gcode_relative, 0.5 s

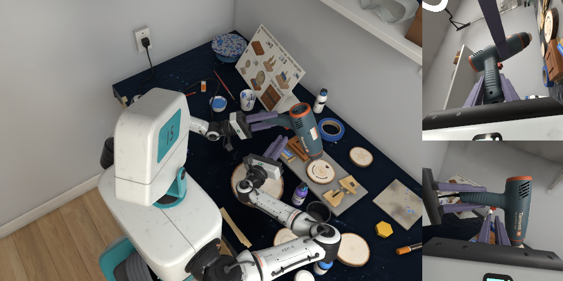R 578 6 158, 97 24 0, 23 -91 34, 12. L 613 76 193, 64 -65 41, 32 -25 -91, 42. Base. Camera -114 -390 1197, 38 44 -81, 76 -66 0

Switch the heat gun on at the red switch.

T1 G91 G1 X24.3 Y6.6 Z-0.5 A-0.4 B0.4 C0.0 S11.8
T2 G91 G1 X0.3 Y-1.3 Z-0.3 A0.0 B0.0 C0.0 S32.8
